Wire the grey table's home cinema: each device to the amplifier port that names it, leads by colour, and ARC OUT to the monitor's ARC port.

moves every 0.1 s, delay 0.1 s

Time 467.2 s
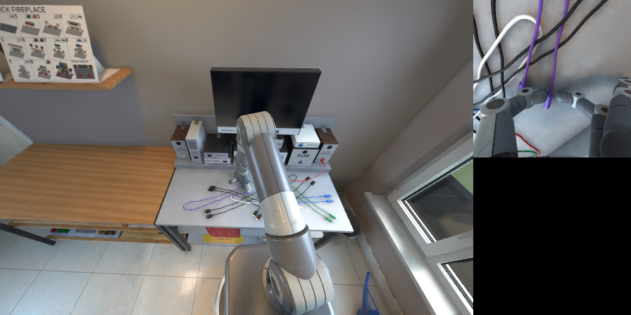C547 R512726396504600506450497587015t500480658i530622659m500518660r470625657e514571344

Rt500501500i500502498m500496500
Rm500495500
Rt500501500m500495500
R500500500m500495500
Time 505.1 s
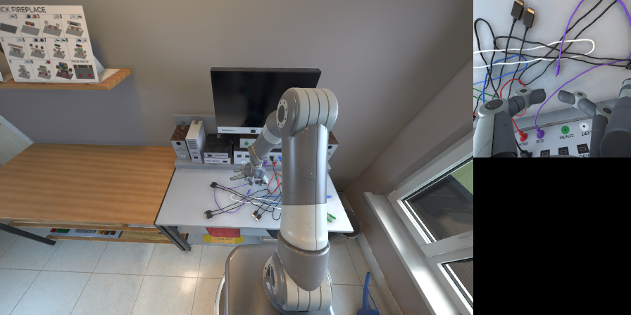C547 R522698381500600507408498539020t500477658i530625657m500520660r470625657e532545327

R488518492501503501500
R495515497500502501500
R499511499
R501506500
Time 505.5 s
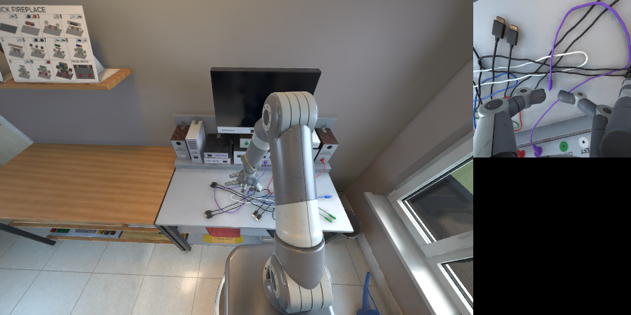C547 R517706378500600507410497543020t500477658i530625657m500520660r470625657e529549330

hold
hold
hold
hold
R501509502498497501500
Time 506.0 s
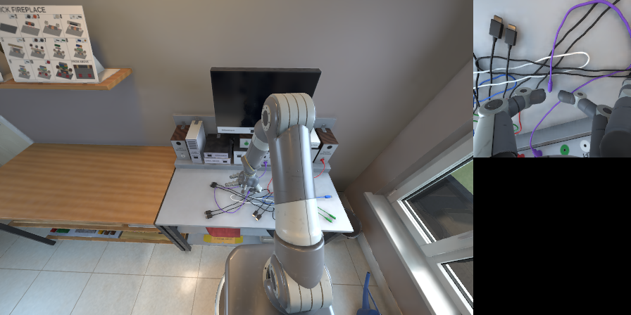C547 R517707378500600507410497543020t500477658i530625657m500520660r470625657e529549331

R502519503495495502500
R503526504492493503500
R502527505492493504500
R502524503495495503500
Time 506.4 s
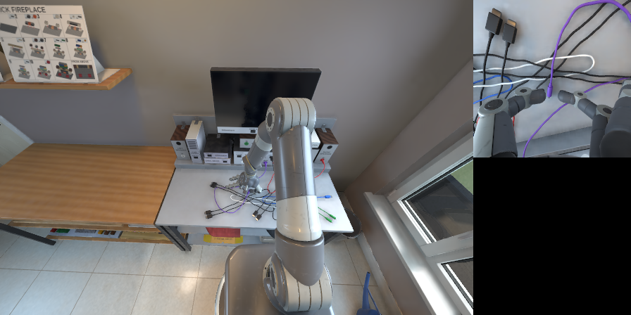C547 R518716379496600498407497535020t500477658i530625657m500520660r470625657e537560340

R501519501498498501500
R499514500
R500510500500500500500
R501505500
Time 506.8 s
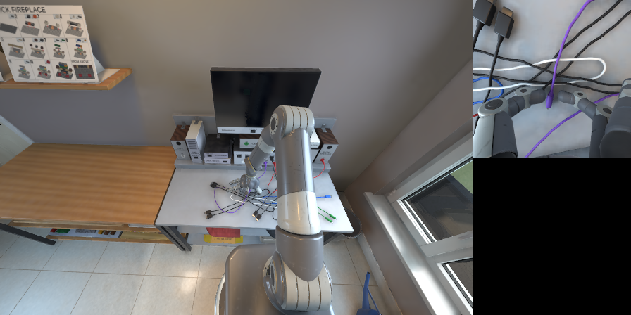C547 R518723379495600495406497533020t500477658i530625657m500520660r470625657e538566344

hold
hold
Rt500505500m500495500
hold
